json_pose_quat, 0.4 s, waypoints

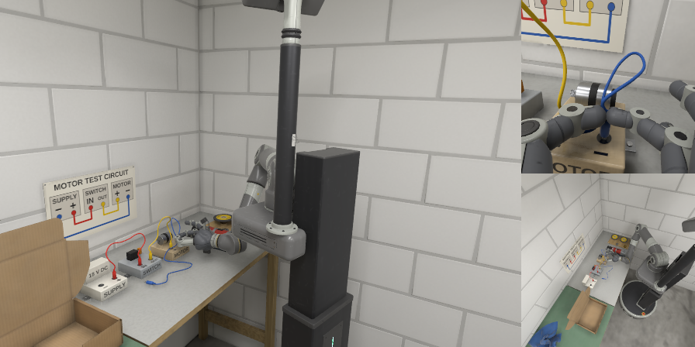R 610 77 939, 91 41 -6, 41 -91 4, 0, tips 0 -14 159, 30 82 178, 0 8 161, -30 80 179. Base. Camera -651 848 1561, 69 -69 -22, -71 -71 3
{"arm": {"position": [0.610, 0.077, 0.939], "rotation": [0.129, -0.708, -0.166, -0.674], "gripper": 0.000, "thumb": [0.000, -0.014, 0.159], "index": [0.030, 0.082, 0.178], "middle": [0.000, 0.008, 0.161], "ring": [-0.030, 0.080, 0.179]}, "base": [0.000, 0.000, 0.000]}

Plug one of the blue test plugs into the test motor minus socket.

{"arm": {"position": [0.610, 0.078, 0.923], "rotation": [0.129, -0.709, -0.166, -0.673], "thumb": [0.000, -0.004, 0.153], "index": [0.030, 0.075, 0.178], "middle": [0.000, -0.007, 0.151], "ring": [-0.030, 0.075, 0.179]}}
